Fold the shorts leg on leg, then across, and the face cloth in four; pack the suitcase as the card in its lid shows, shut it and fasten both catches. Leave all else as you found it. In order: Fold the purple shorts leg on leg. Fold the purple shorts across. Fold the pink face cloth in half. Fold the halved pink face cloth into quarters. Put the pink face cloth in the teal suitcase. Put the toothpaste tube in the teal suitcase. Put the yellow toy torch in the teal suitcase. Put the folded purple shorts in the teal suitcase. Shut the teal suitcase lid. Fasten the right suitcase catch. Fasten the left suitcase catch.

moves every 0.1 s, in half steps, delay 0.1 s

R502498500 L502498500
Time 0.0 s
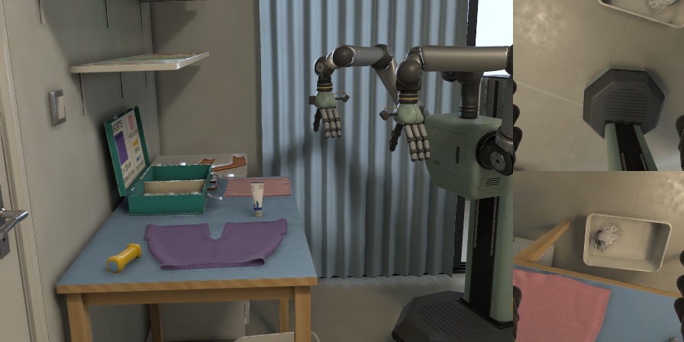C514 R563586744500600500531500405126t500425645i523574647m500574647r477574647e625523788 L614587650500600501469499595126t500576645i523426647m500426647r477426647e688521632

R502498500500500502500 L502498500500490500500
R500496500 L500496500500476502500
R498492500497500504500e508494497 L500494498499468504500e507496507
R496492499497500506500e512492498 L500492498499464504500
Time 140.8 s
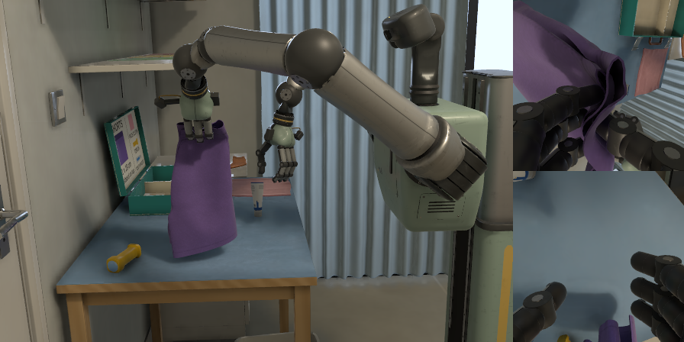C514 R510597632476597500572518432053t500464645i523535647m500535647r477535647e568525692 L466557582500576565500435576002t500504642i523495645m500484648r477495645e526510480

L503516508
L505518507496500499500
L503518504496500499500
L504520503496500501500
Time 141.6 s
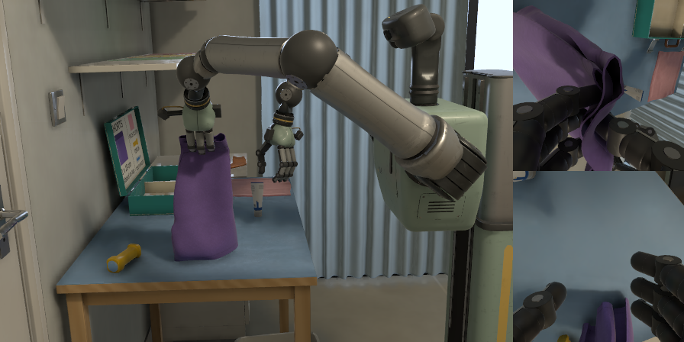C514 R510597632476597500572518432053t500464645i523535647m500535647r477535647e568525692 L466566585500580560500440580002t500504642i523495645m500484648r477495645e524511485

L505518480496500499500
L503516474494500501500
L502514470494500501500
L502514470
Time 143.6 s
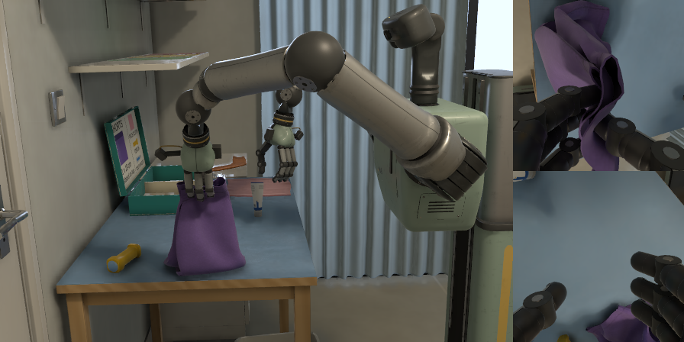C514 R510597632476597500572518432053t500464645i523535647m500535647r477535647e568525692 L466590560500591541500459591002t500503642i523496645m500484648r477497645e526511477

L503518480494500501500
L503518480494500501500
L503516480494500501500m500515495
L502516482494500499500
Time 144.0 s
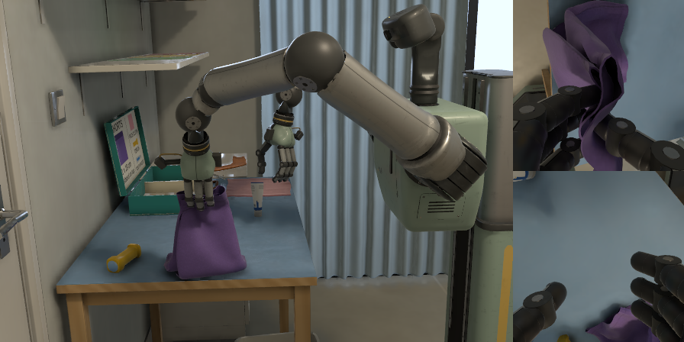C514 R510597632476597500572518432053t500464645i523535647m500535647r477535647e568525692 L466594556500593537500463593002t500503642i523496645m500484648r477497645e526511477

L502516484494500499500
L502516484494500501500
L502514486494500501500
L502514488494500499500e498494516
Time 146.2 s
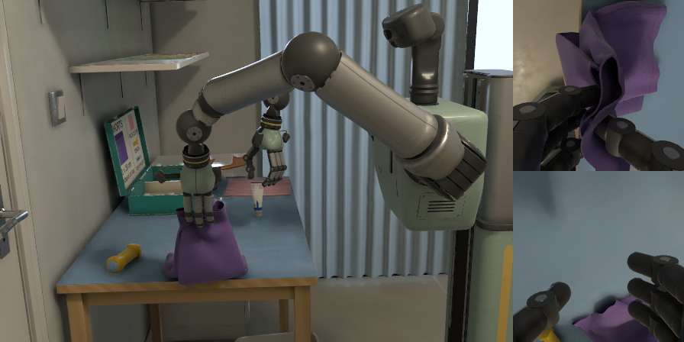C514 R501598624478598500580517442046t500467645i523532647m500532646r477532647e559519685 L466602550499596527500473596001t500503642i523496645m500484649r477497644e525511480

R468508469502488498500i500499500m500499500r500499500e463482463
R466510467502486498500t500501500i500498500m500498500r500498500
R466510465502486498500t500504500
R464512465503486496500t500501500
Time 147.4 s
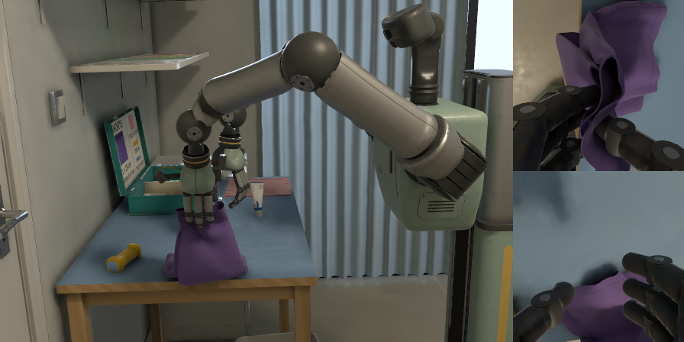C514 R476608603488599500595512471039t500471645i523528647m500528647r477528647e532515658 L466602550499596527500473596001t500503642i523496645m500484649r477497644e525511480

R457518462501482494500t500504500r500498500
R457522462503482494500t500501500
R456524464501482494500t500503500i500498500m500498500r500498500
R460524464501482494500t500501500
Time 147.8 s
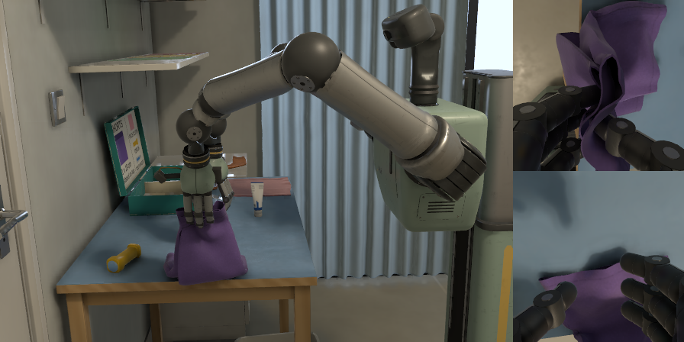C514 R466613595493600500598507484035t500473645i523526647m500526647r477526647e524517645 L466602550499596527500473596001t500503642i523496645m500484649r477497644e525511480

R462526467501484494500t500503500r500498500
R466526469501486494500t500501500i500499500m500499500r500499500
R469526474501488496500
R473528476500490498500i500499500m500499500r500499500e473540458
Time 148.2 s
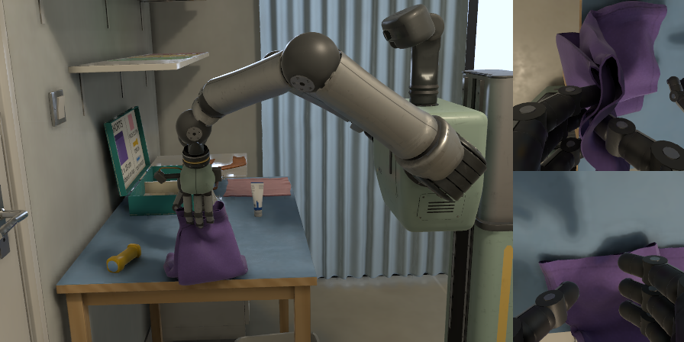C514 R457618588499600500600501495032t500475645i523525647m500525647r477524647e517522633 L466602550499596527500473596001t500503642i523496645m500484649r477497644e525511480

R478530481498494498500i500499500m500499500
R484530484t500501500i500499500m500499500r500499500
R488530486500498500500t500503500i500499500m500499500r500499500
R491532489t500507498i500497499m500497499r500496499
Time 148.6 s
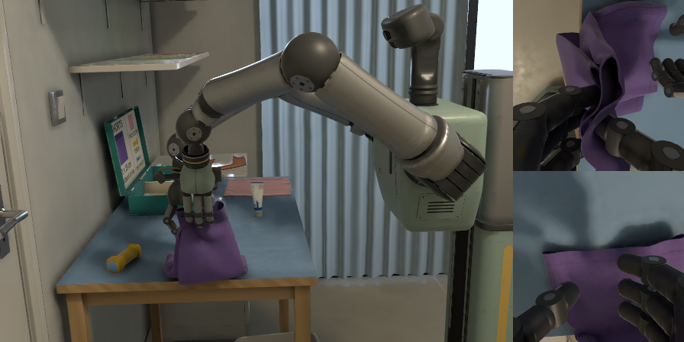C514 R452625584500600500600500499031t500475645i523524646m500524646r477523647e513529625 L466602550500596527500473596001t500503642i523496645m500484649r477497644e525511480

R495534491t500501500i500499500m500499500r500499500
R495534495t500505498i500497499m500497499r500497499
R497534496t500499501i500500501m500500501r500500501
R499532496t500501500i500499500m500499500r500499500
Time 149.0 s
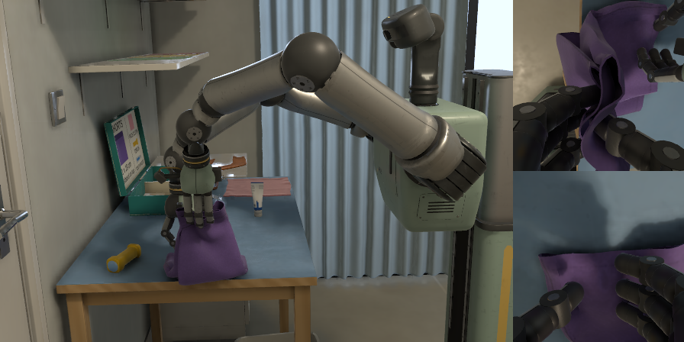C514 R450633582501600500600499500024t500479644i523522646m500521646r477521646e510535622 L466602550499596527500473596001t500503642i523496645m500484649r477497644e525511480

R500518498t500506499i500497500m500497500r500497500
Rt500498501i500499500m500499500r500501500
Rr500501500
hold
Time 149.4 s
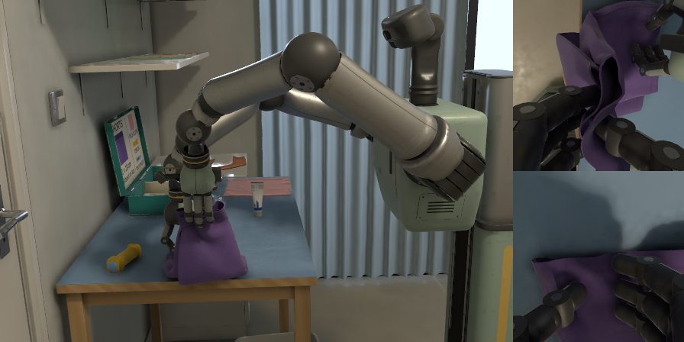C514 R450637582500600500600500500023t500479644i523520646m500520646r477521646e509537621 L466602550499596527500473596001t500503642i523496645m500484649r477497644e525511480

Rm500501500
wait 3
R504498503
hold
hold
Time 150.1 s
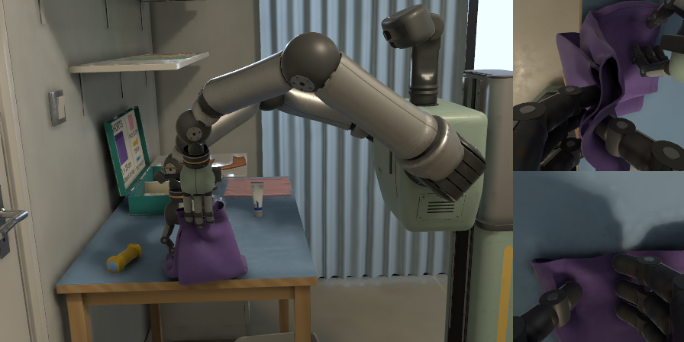C514 R450637582500600500600500500026t500477645i523520646m500521646r477521646e509537622 L466602550500596527500473596001t500503642i523496645m500484649r477497644e525511480

hold
R506500501
R512502500
R516500500
R518500500
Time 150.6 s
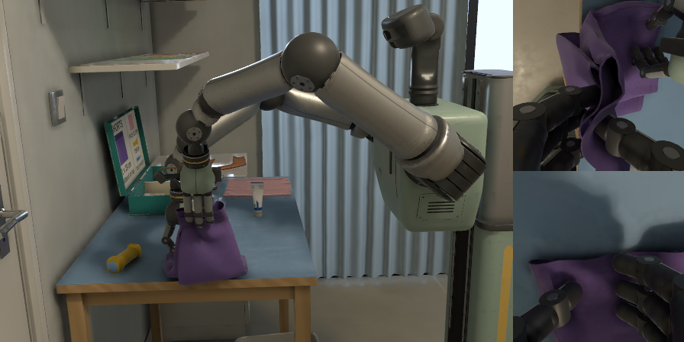C514 R451637582500600500600500500026t500477645i523520646m500521646r477521646e509537622 L466602550500596527500473596001t500503642i523496645m500484649r477497644e525511480

R520500501
R520500501
R520498501
R522498501
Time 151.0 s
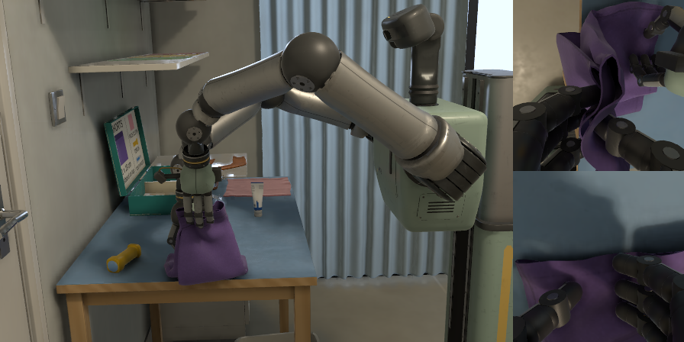C514 R455637582500600500600500500026t500477645i523520646m500521646r477521646e510536625 L466602550500596527500473596001t500503642i523496645m500484649r477497644e525511480

R524498501
R522498501
R522498501
R522498501
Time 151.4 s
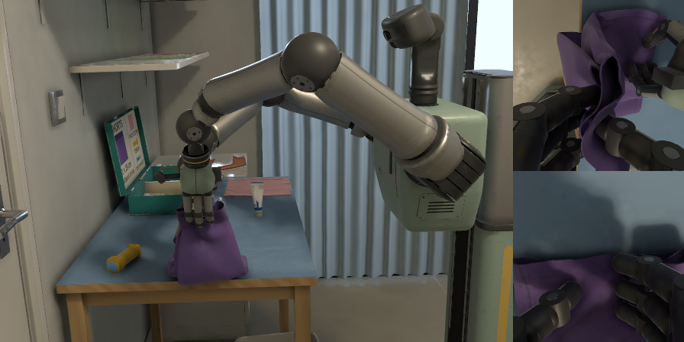C514 R459637582500600500600500500026t500477645i523520646m500521646r477521646e511535628 L466602550500596527500473596001t500503642i523496645m500484649r477497644e525511480

R520498501
R518498500
R516500500
R514500502
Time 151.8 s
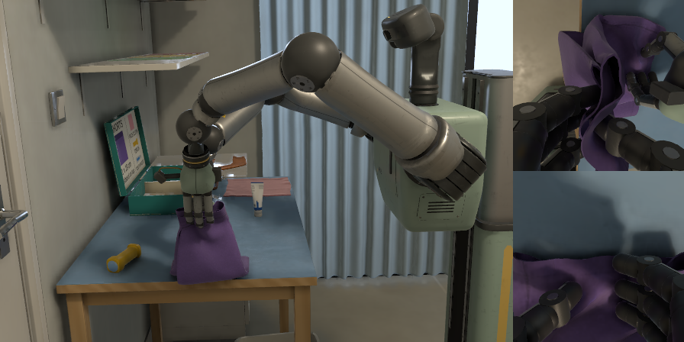C514 R463637582500600500600500500026t500477645i523520646m500521646r477521646e511535631 L466602550500596527500473596001t500503642i523496645m500484649r477497644e525511480

R510498501
hold
hold
hold
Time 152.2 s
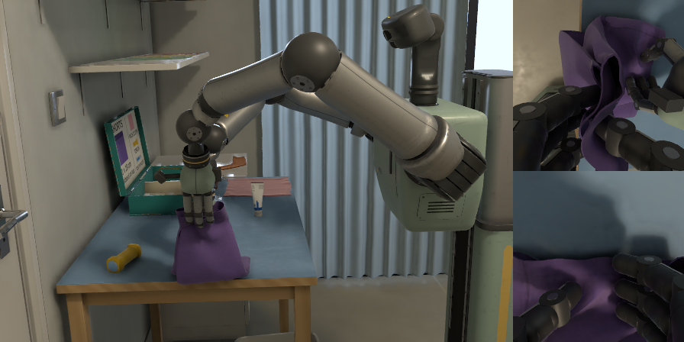C514 R464637582500600500600500500026t500477645i523520646m500521646r477521646e512534632 L466602550500596527500473596001t500503642i523496645m500484649r477497644e525511480

R508490501t500498500i500503500m500502500r500502500
R516480502
R516472504t500496500i500505500m500504500r500504500
R515468506t500499500i500501500m500502500r500502500
R513466510t500496500i500504500m500504500r500504500
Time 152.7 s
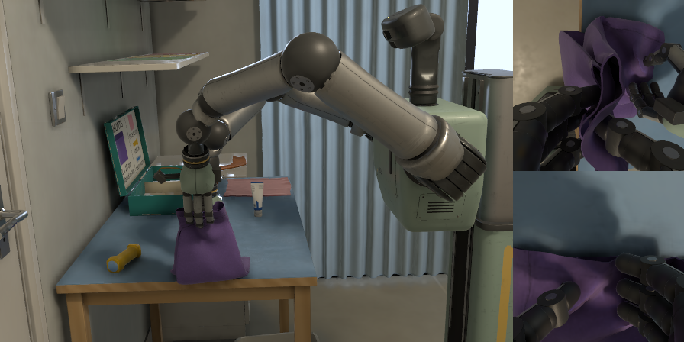C514 R467633582500600500600500500031t500475645i523524646m500524646r477524646e513531635 L466602550500596527500473596001t500503642i523496645m500484649r477497644e525511480

R512464516t500498500i500501500m500501500r500502500
R511462520t500495500i500504500m500504500r500505500
R509458523t500499500i500501500m500501500r500501500
R510458530t500496500i500504500m500504500r500504500
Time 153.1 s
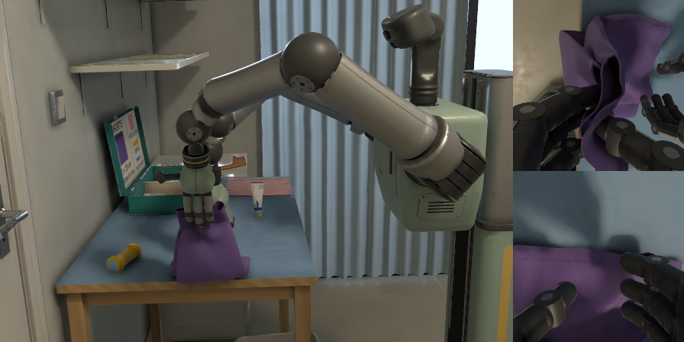C514 R469626585500600500600500500036t500472645i523526646m500526646r477527646e516528638 L466602550500596527500473596001t500503642i523496645m500484649r477497644e525511480

R510462532t500499500i500502500m500502500r500501500
R512466532t500495500i500505500m500505500r500504500
R512466534t500499500i500501500m500501500r500501500
R512468534t500496500i500504500m500504500r500504500
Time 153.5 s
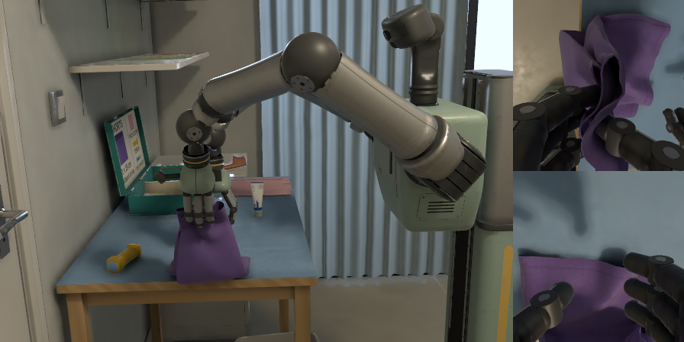C514 R471618592500600500600500500042t500469645i523530647m500530646r477529646e520523644 L466602550500596527500473596001t500503642i523496645m500484649r477497644e525511480

R511470536t500498500i500501500m500501500r500501500
R511474538500502500500t500495500i500504500m500504500r500504500
R511474540t500498500i500501500m500501500r500501500
R511474540500502500500t500496500i500504500m500504500r500504500
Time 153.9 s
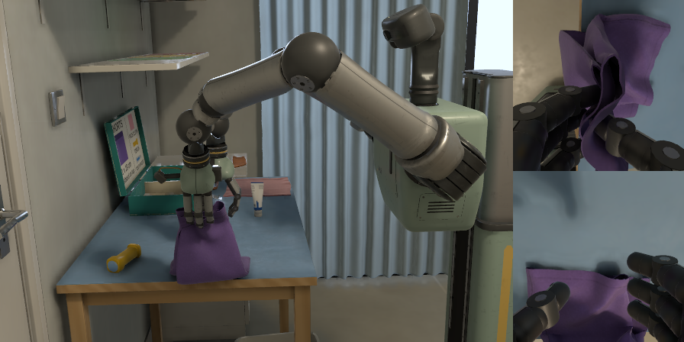C514 R473612601500600499600500499050t500465645i523533646m500533646r477533646e526520653 L466602550500596527500473596001t500503642i523496645m500484649r477497644e525512480

R511476540t500499500i500501500m500501500r500502500
R511480538502502500500t500496500i500504500m500505500r500505500
R509484538t500498500i500501500m500501500r500501500
R509486538500502498500t500495500i500504500m500504500r500504500
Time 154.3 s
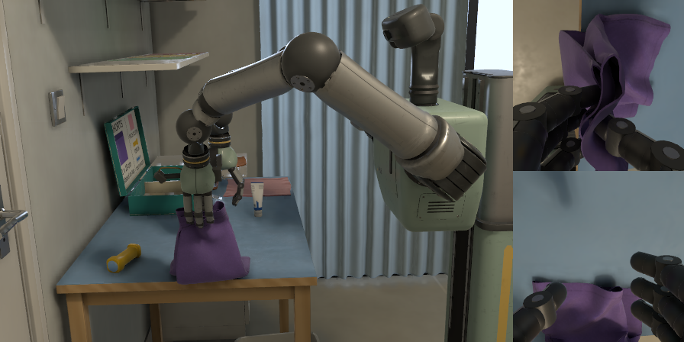C514 R475607608500600499600500498054t500464645i523535646m500535646r477535646e529518657 L466602550500596527500473596001t500503642i523496645m500484649r477497644e525512480

R509486536500502500500t500498500i500502500m500501500r500501500
R508488531500502500500t500496500i500505500m500504500r500504500
R508492527t500493500i500507500m500507500r500507500
R504494515t500490500i500509500m500510500r500510500
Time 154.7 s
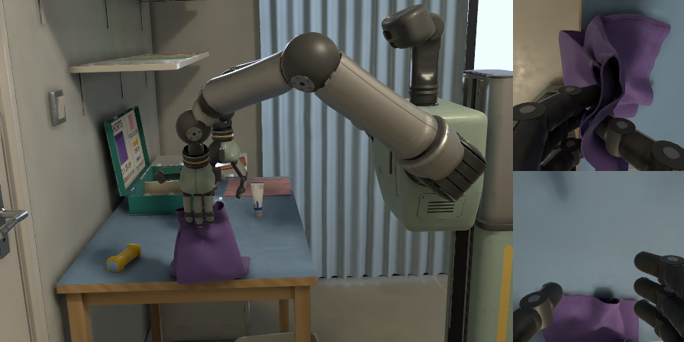C514 R477605617500600499600500497061t500460645i523539646m500539646r477539646e534518663 L466602550500596527500473596001t500503642i523496645m500484649r477497644e525512480

Ri500507500
Rr500504500
hold
hold
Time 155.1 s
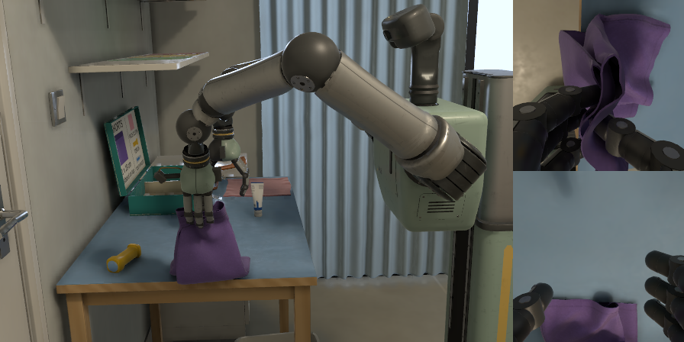C514 R477604618500600499600500497077t500452645i523547647m500547646r477547647e534518664 L466602550500596527500473596001t500503642i523496645m500484649r477497644e525512480

hold
L504502503498502500500
L505508507
L505510509496502501500
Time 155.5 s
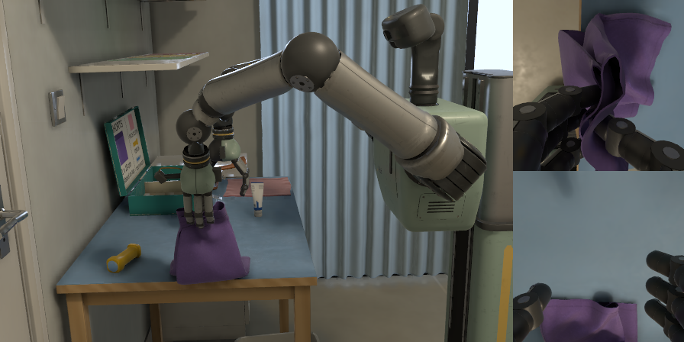C514 R477604618500600500600500497079t500451645i523547647m500548646r477547647e534518664 L467602550500596526501474596001t500503642i523496645m500484649r477497644e525511481

L505510511496502501500
L505512511494504501500
L507514511494504501500
L506514513494504501500
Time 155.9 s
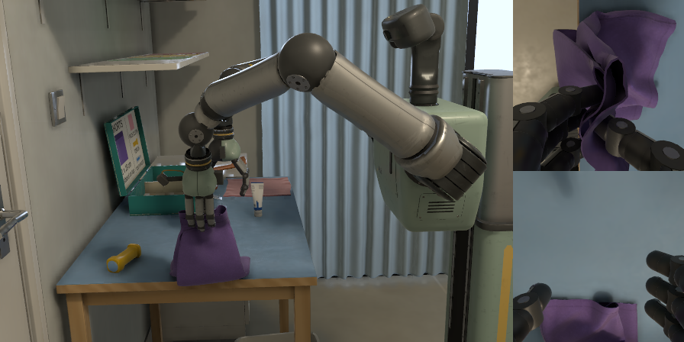C514 R477604618500600500600500497079t500451645i523547647m500548646r477547647e534518664 L467605553500597522503478597001t500503642i523496645m500484649r477497644e524512484

L506514513494502501500
L504516515494502501500
L504516515496504501500
L506516515494504501500
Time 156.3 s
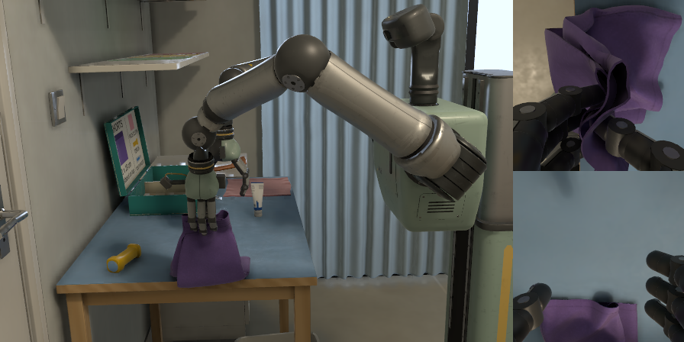C514 R477604618500600500600500497079t500451645i523547647m500548646r477547647e534518664 L468609556500598518506482598001t500503642i523496645m500484649r477497644e522513491

L506516515494504501500
L508518517494504501500
L506518517494502501500
L506518517494502501500
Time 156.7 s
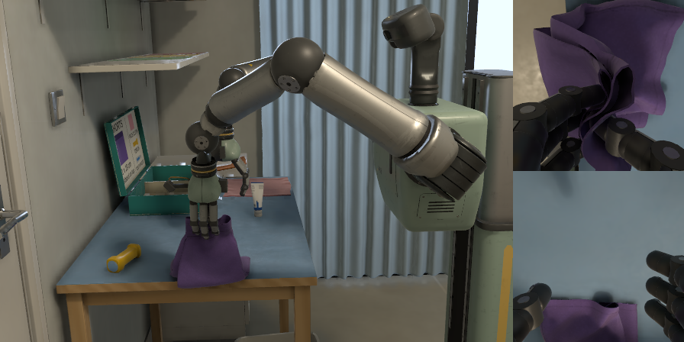C514 R477604618500600500600500497079t500451645i523547647m500548646r477547647e534518664 L469614560499599513509487599001t500503642i523496645m500484649r477497644e520514497

L506518517494504501500
L506518517494504501500
L506518517494504499500
L506518515494504499500
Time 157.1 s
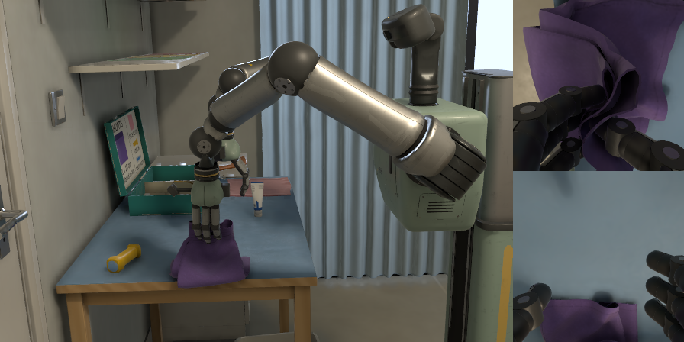C514 R477604618500600500600500497079t500451645i523547647m500548646r477547647e534518664 L470618564499600509511492599001t500503642i523496645m500484649r477497644e520515503

L506518515492504501500
L506518515492504501500
L504516515494502501500t500491496
L504516513494502501500
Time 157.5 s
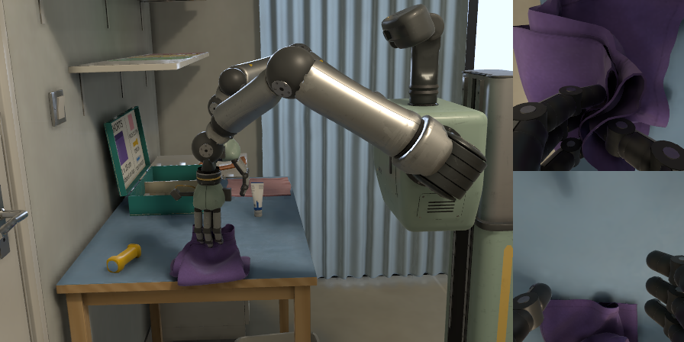C514 R477604618500600499600500497079t500451645i523547647m500548646r477547647e534518664 L471622568500600502514498599001t500503642i523497645m500484649r477497644e519518512

L504518513494504501500
L506518513494504501500i500503499m500516494r500503499e492522527
L507516511494502499500e489528523
L505516509494502499500e491526523
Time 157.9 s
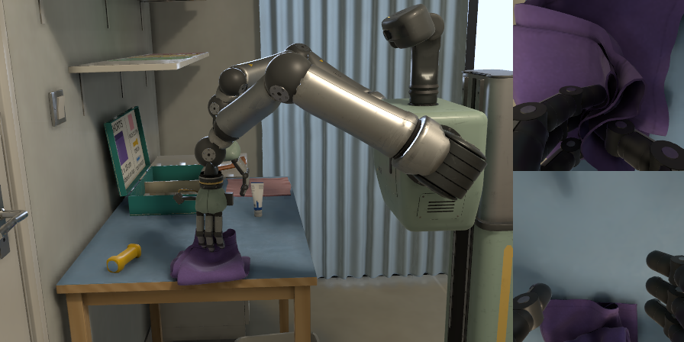C514 R477604618500600499600500497079t500451645i523547647m500548646r477547647e534518664 L471626571499600498516502599001t500503642i523497645m500484649r477498644e518522517

L503518506496502501500e493522521
L503516506496502501500e493524519
L505514507496502499500e492526517
R502498498 L503512504496500499500e494522515
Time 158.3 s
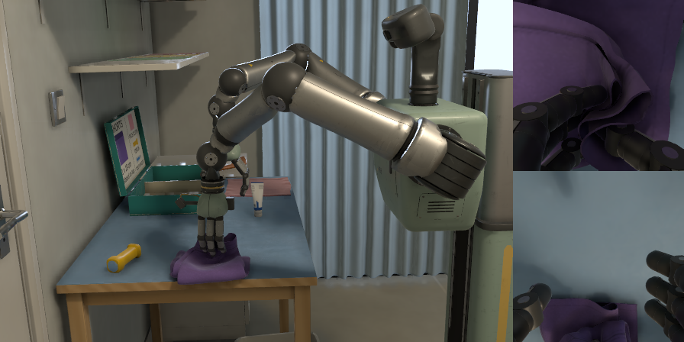C514 R477604618500600499600500497079t500451645i523547647m500548646r477547647e534518664 L472630572499600494517506598001t500503642i523497645m500484649r477498644e517525520

L504512503e494520513
L504508501e497514510
Le497508506
L502498498
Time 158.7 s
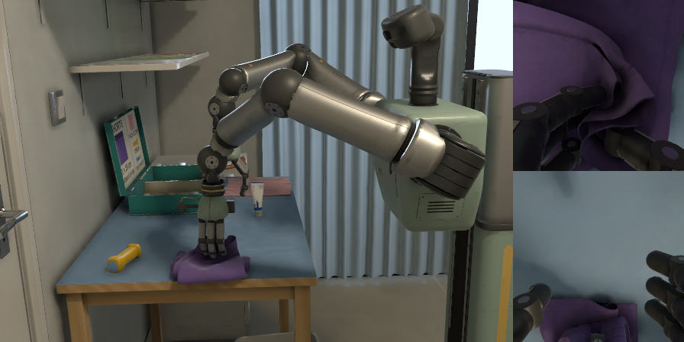C514 R477605618500600499600500497079t500451645i523547647m500548646r477547647e534518664 L472632573500600493517507598001t500503642i523497645m500484649r477498644e516528522

hold
hold
L503492496
L503484494
L501480492502500500500
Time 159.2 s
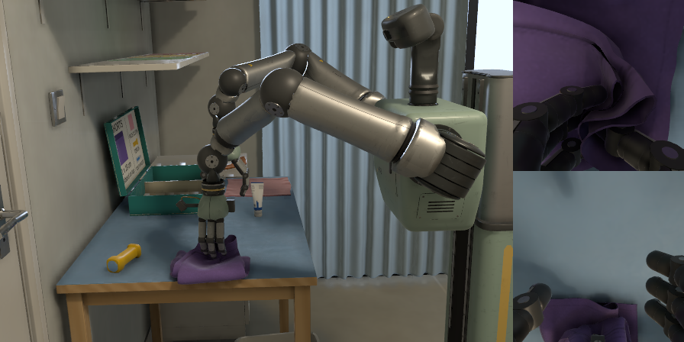C514 R477604618500600499600500497079t500451645i523547647m500548646r477547647e534518664 L472631573500600493517507598001t500503642i523497645m500484649r477498644e516528522

L501478490504500501500
L500476488504498501500
L500476488504498501500
L502476488504498501500
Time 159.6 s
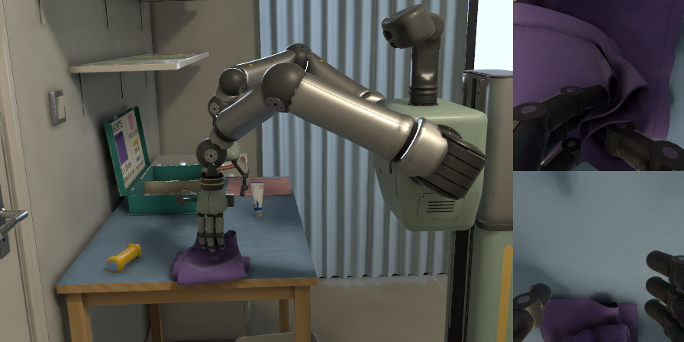C514 R477604618500600499600500497079t500451645i523547647m500548646r477547647e534518664 L472627571499600495516505599001t500503642i523497645m500484649r477498644e516525519

L500476486
L500476484504498499500
L500474484504498499500
L500474482504498501500
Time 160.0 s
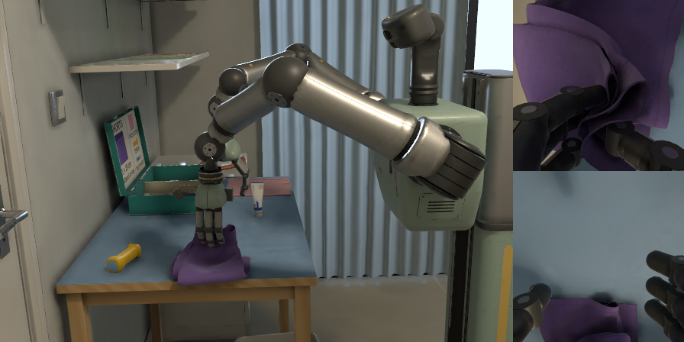C514 R477604618500600499600500497079t500451645i523547647m500548646r477547647e534518664 L471621568500600498515502599001t500503642i523497645m500484649r477498644e517521513

L501474480504498501500
L499474476506498501500
L498472471506496499500
L498472469506496499500
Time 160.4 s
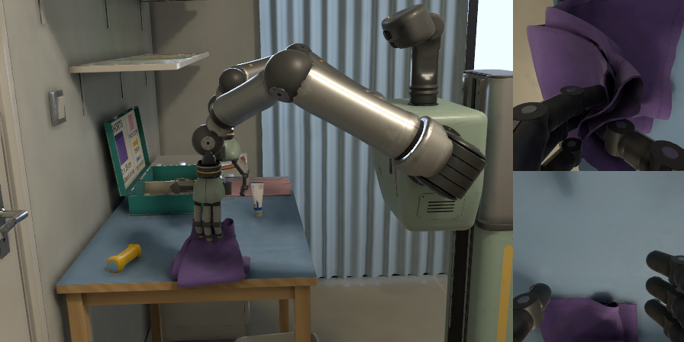C514 R477604618500600499600500497079t500451645i523547647m500548646r477547647e534518664 L470616563500600502513498599001t500503642i523497645m500484649r477498644e518518505

L498472467506498501500
L498476469504498501500
L499480476504498499500
L500490484
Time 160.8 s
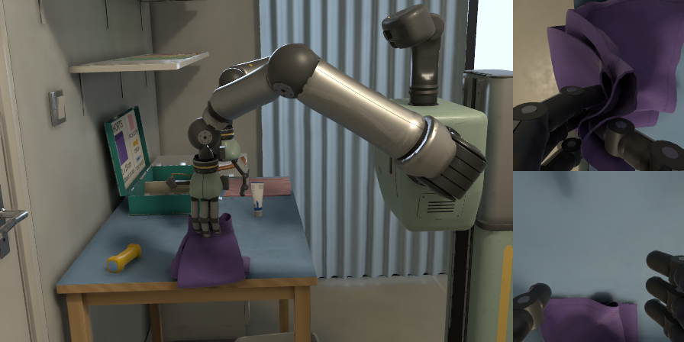C514 R477604618500600499600500497079t500451645i523547647m500548646r477547647e534518664 L470611558500600505511495599001t500503642i523497645m500484649r477498644e519516499

L501500492498500500500
L504516497494502501500
L504528499492502501500
L504534501490502501500
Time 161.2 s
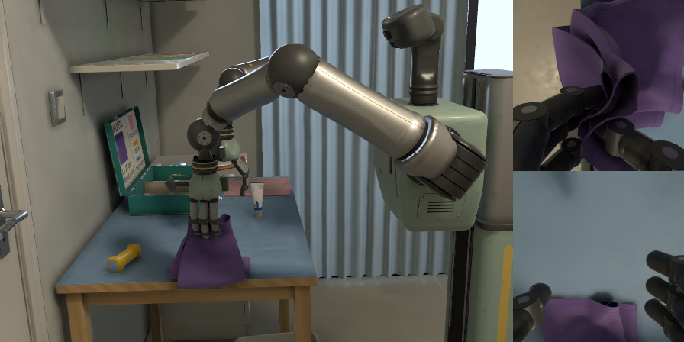C514 R477604618500600499600500497079t500451645i523547647m500548646r477547647e534518664 L470613557500600504512497599001t500503642i523497645m500484649r477498644e519516498

L506532501490502501500
L505526505492504501500
L505526507492504501500
L505524509494502501500
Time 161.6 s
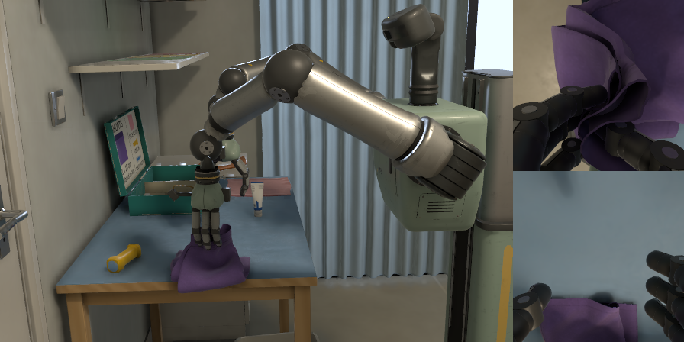C514 R477604618500600500600500497079t500451645i523547647m500548646r477547647e534518664 L470620557499600497514504599001t500503642i523497645m500484649r477498644e517519504

L505524509494502501500
L505522509494504499500
L505520509494504499500
L505518509492502501500
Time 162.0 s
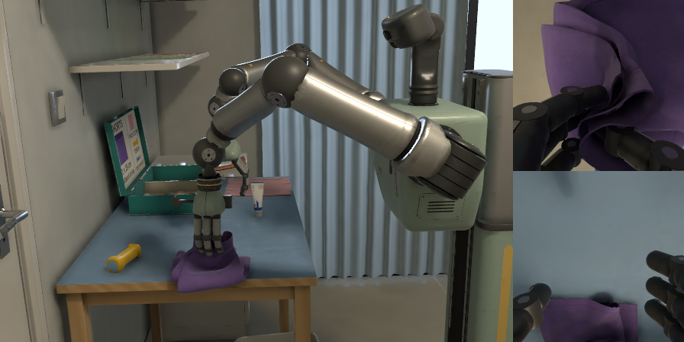C514 R477604618500600499600500497079t500451645i523547647m500548646r477547647e534518664 L471626560500600491517509598001t500503642i523498645m500484649r477498644e516522512

L505518507492500501500
L505516507492502501500
L503516506494502501500e494522527
L503512506494502499500e493526523
